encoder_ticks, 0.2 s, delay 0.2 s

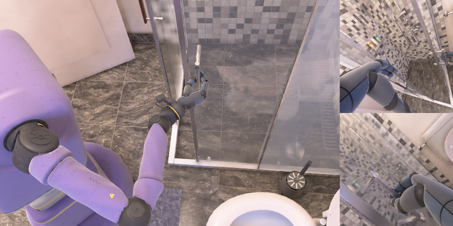R joints 61 71 -68 119 151 42 12, 621 -312 947, 74 67 -1, 67 -74 0, 0, tips 17 37 104, 26 47 106, 7 47 106. L joints 153 -1 -86 65 101 -100 68, 476 -52 1254, 0 0 -100, -100 0 0, 83, tips 17 11 104, 26 -92 107, 7 -92 107. Torso joints 215. Camera 256 -797 1860, 21 43 -88, 78 -62 -12
2743,2858,1279,3396,3770,2525,2190,0,17,37,104,26,47,106,7,47,106,3793,2031,1074,2783,3197,915,2816,83,17,11,104,26,-92,107,7,-92,107,215

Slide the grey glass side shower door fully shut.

2701,2841,1258,3576,3763,2707,2115,0,20,61,91,26,28,95,7,36,101,3793,2031,1074,2783,3197,915,2817,83,17,11,104,26,-92,107,7,-92,107,216
